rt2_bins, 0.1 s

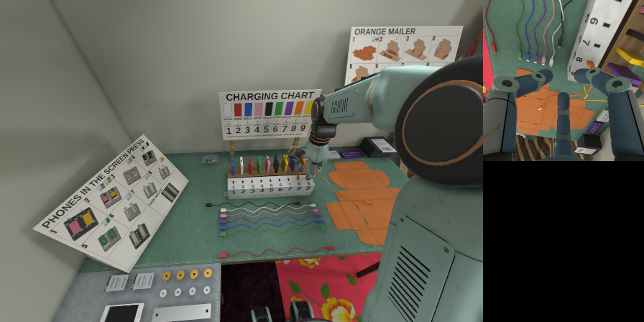R 451 -98 209, -1 -5 -100, 95 -32 1, 33, tips 0 -24 147, 21 12 147, -21 12 146. Base. Camera 55 201 695, 70 -8 -71, -12 -99 0

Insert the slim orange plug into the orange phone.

0 117 114 125 128 126 87 197 128 128 128 128 128 128 128 128 128 128 128 128
